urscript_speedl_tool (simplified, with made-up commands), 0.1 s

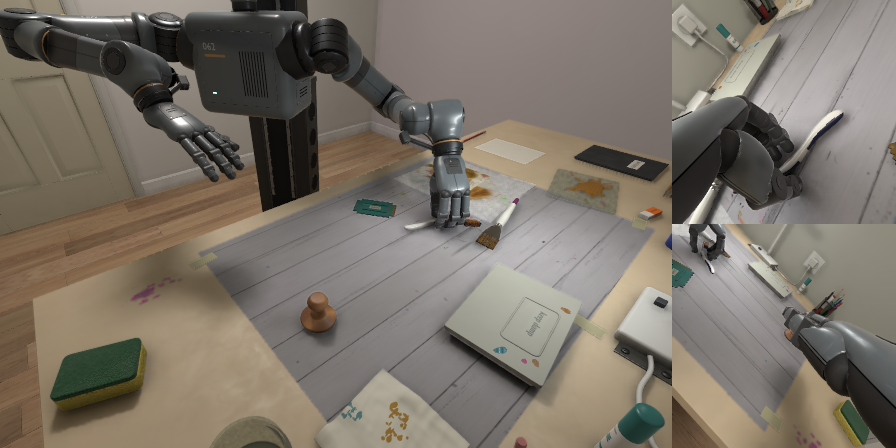R -255 288 590, 10 99 -8, 80 -13 -59, 28, tips 58 103 74, 33 142 96, 6 153 101, -22 144 97. L 235 420 637, 0 100 0, -11 0 99, 27, tips 17 -25 123, 25 -68 124, 6 -68 124, -15 -69 121. Camera 1187, 0 57 82, 100 0 0

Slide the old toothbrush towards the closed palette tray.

right: speedl(in_tool([0.000, 0.000, 0.000, 0.00, 0.00, 0.00]), a=5)
right: rq_move(180)
right: set_thumb([0.000, 0.000, 0.000])
right: set_index([0.000, 0.000, 0.000])
right: set_middle([0.000, 0.000, 0.000])
right: set_ring([0.000, 0.000, 0.000])
left: speedl(in_tool([-0.002, 0.008, -0.006, 0.00, 0.00, 0.00]), a=5)
left: rq_move(211)
left: set_thumb([-0.001, -0.035, 0.000])
left: set_index([-0.005, 0.036, 0.000])
left: set_middle([0.000, 0.035, 0.000])
left: set_ring([0.001, 0.025, 0.000])
